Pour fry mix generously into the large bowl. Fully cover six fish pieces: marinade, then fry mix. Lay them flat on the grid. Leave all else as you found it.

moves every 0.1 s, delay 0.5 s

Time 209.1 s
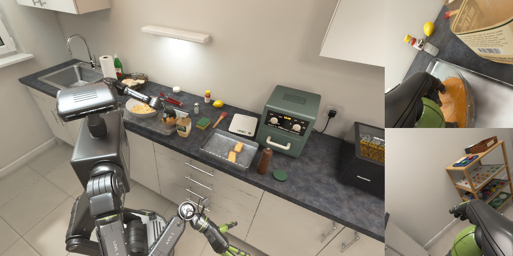C539 R544699332589542515516500401096t515488623i521606624m504606626r487607621l473601604e450694293 L462722542489598517417500445030t515485624i515422626m507457574r490460566l478461559e376652540

hold
hold
Li500500501
hold
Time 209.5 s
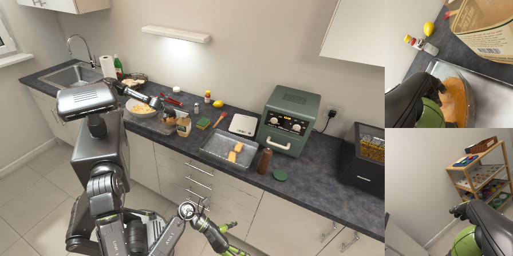C539 R544699332589542515516500401096t515488623i521606624m504606626r487607621l473601604e450694293 L462722542489598517417500445031t515485624i515421626m507457574r490460566l478461559e376652540

hold
hold
hold
hold
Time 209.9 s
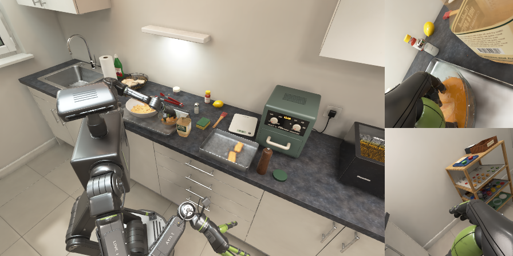C539 R544699332589542515516500401096t515488623i521606624m504606626r487607621l473601604e450694293 L462722542488598517417500445031t515485624i515422625m507457574r490460566l478461559e376652540

hold
hold
Lt501500500
hold
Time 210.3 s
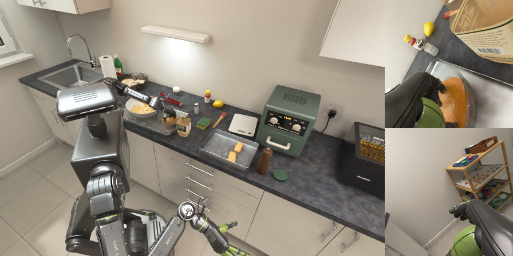C539 R544699332589542515516500401096t515488623i521606624m504606626r487607621l473601604e450694293 L462722542488598517417500445031t515485624i515422626m507457574r490460566l478461559e376652540

hold
hold
hold
hold
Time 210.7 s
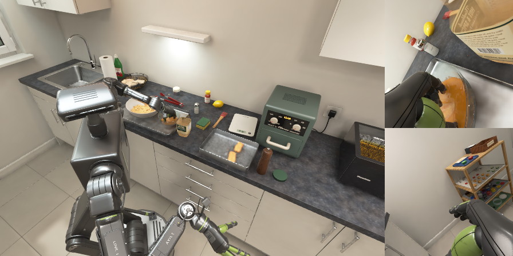C539 R544699332589542515516500401096t515488623i521606624m504606626r487607621l473601604e450694293 L462722542489598517417500445031t515485624i515422626m507457574r490460566l478461559e376652540

hold
hold
hold
hold
